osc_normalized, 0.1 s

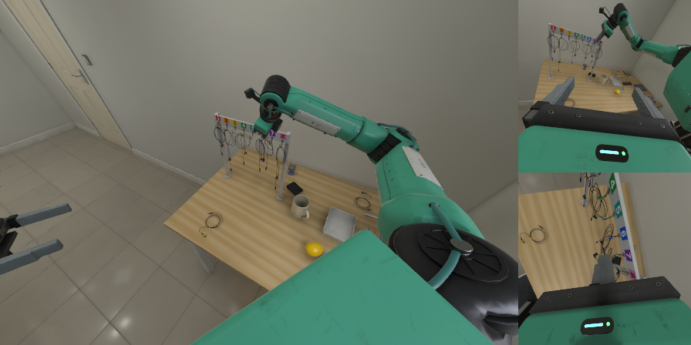R 623 -337 425, 44 -12 -89, 43 -84 33, 0. L 474 229 466, 13 -98 -15, -97 -16 18, 110. Base. Head -29 44. Camera 127 -39 782, 63 -35 -69, -48 -88 0

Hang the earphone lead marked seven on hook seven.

[0.000, 0.000, 0.000, 0.000, 0.000, 0.000, 1.00, 0.000, 0.000, 0.000, 0.000, 0.000, 0.000, -1.00, 0.000, 0.000, 0.000, 0.000, 0.000]
